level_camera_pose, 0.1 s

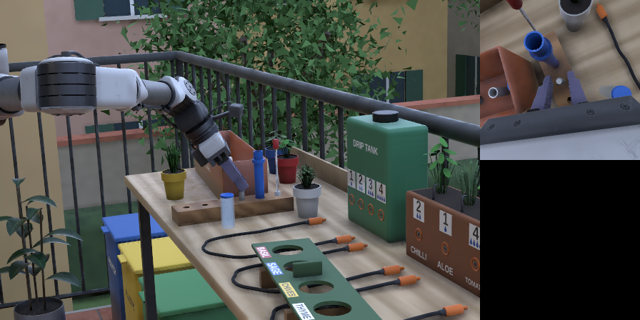R -17 399 1615, 54 84 6, 10 1 -100, 27. Base. Camera 467, -1 21 98, 100 5 0
R496600654554584506510501400027 B500500500

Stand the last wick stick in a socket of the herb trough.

R496600654554584506510501400009
